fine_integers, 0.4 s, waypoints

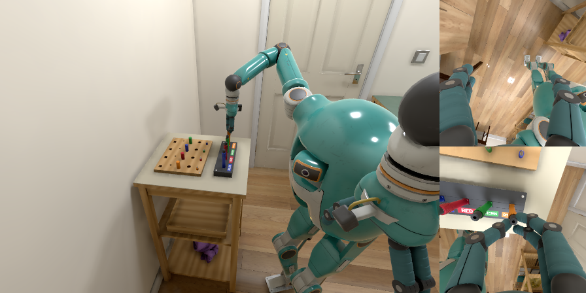R 263 -436 974, 2 -5 -100, -23 -97 5, 3, tips 0 -10 145, 12 13 147, -12 7 146. L 317 371 1203, 0 0 -100, 0 -100 0, 126, tips 0 75 145, 12 -74 147, -12 -74 147. Base. Camera 562 499 1525, -21 -81 -55, -97 26 -1
26338,-43628,97360,30680,-3601,360,256,0,-971,14532,1151,1268,14692,-1152,722,14579,31732,37077,120299,31407,0,11,12610,0,7514,14545,1151,-7403,14656,-1152,-7403,14656,0,0,0

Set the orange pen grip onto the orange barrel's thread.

26821,-43255,97264,25896,-16751,-14,0,0,-679,14446,1152,952,14640,-1151,734,14576,31754,37073,120276,31401,4,2,12610,0,7514,14545,1152,-7403,14656,-1151,-7403,14656,-12,-12,-1
